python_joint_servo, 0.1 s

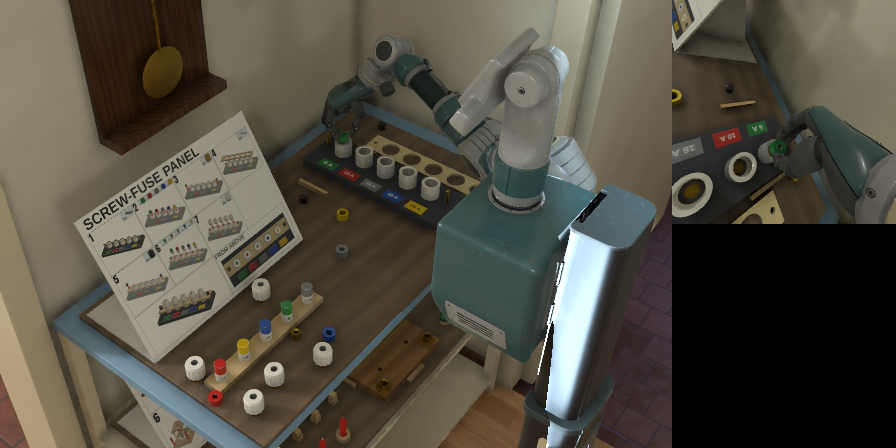R joints 47 35 -6 56 58 -83 -52, 651 -376 96, -1 0 -100, 77 64 0, 17, tips 15 31 124, 23 65 125, 7 62 125, -10 43 56, -22 42 51. Torso joints 680. Base. Camera -354 931 1309, 46 -58 -67, -79 -62 0
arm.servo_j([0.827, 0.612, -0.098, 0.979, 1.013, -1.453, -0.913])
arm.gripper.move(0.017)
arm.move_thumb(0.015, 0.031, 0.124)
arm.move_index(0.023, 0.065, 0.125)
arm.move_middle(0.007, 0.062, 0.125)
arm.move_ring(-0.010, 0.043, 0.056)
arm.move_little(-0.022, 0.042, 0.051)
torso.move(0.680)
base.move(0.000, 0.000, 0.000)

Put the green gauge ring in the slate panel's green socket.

arm.servo_j([0.829, 0.609, -0.099, 0.961, 1.012, -1.442, -0.926])
arm.gripper.move(0.002)
arm.move_thumb(0.016, 0.046, 0.119)
arm.move_index(0.022, 0.055, 0.122)
arm.move_middle(0.007, 0.057, 0.123)
arm.move_little(-0.021, 0.041, 0.051)
